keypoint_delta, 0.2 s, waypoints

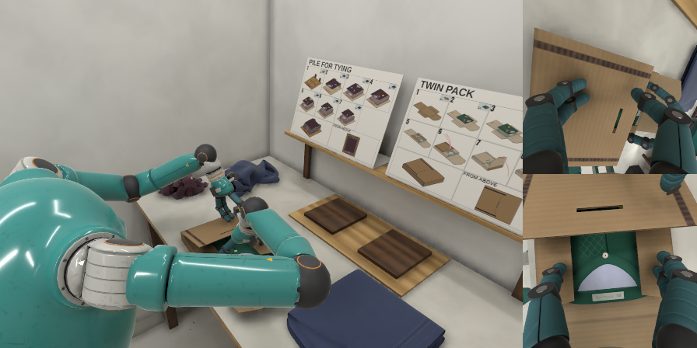R -72 702 836, -22 88 42, 86 -4 51, 126, tips 0 -73 146, 12 73 146, -12 71 147. L -91 667 958, 40 89 -21, 66 -44 -61, 61, tips 0 39 145, 12 -41 146, -12 -37 145. Base. Camera 757, 0 47 89, 100 1 0

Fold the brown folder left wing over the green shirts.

R503503495504499502496499497t500500500i500500500m500500500 L492510531476518492466506517t500505499i500498499m500494499 B500500500
